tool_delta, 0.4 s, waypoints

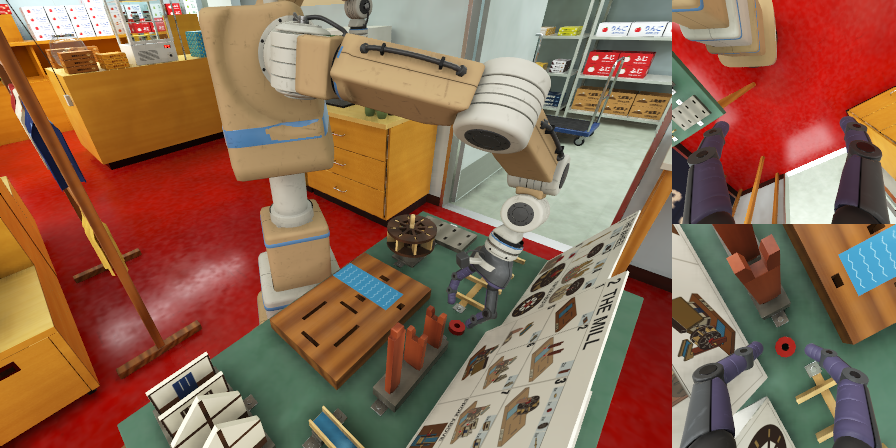R 236 531 469, -34 94 -9, -25 0 97, 48, tips 0 -33 146, 0 32 147. L 69 233 1211, 0 100 0, -27 0 96, 126, tips 0 75 146, 0 -74 147. Base. Camera 597, -2 55 84, 100 4 0

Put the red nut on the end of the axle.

R484505537499498506501t500500500i500501499 L500501500 B500500500
